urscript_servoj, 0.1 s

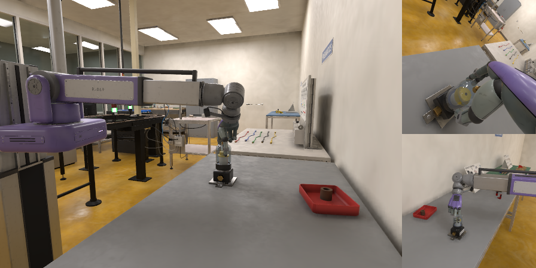R joints 7 87 171 36 -96 -104, 669 28 124, 1 -1 -100, -14 99 -1, 64, tips 15 8 122, 24 87 123, 6 87 123, -8 32 78, -18 32 70. Torso joints 711. Base. Camera 642 -842 312, -7 99 -14, 100 7 -1
servoj([0.1222, 1.5182, 0.171, 0.6207, -1.6707, -1.8179])
rq_move(79)
set_thumb([0.015, 0.008, 0.122])
set_index([0.024, 0.087, 0.123])
set_middle([0.006, 0.087, 0.123])
set_ring([-0.008, 0.032, 0.078])
set_little([-0.018, 0.032, 0.070])
set_torso([0.711])
set_base([0.000, 0.000, 0.0000])

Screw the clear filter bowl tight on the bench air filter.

servoj([0.0819, 1.5224, 0.213, 0.5267, -1.8988, -2.1497])
rq_move(88)
set_thumb([0.015, 0.011, 0.122])
set_index([0.024, 0.084, 0.123])
set_middle([0.006, 0.084, 0.123])
set_little([-0.017, 0.033, 0.071])
